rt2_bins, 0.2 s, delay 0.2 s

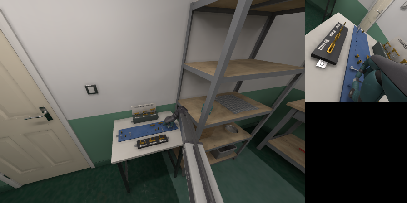R 759 94 39, 0 -1 -100, -2 100 -1, 0, tips 18 36 104, 19 58 104, 7 31 73, -8 28 66, -17 31 57. Base. Camera 44 179 783, 84 8 -54, 9 -100 0

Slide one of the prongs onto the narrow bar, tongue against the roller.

0 111 148 130 128 127 85 255 128 128 128 128 128 128 128 129 127 128 129 127 128 128 128 128 128 128
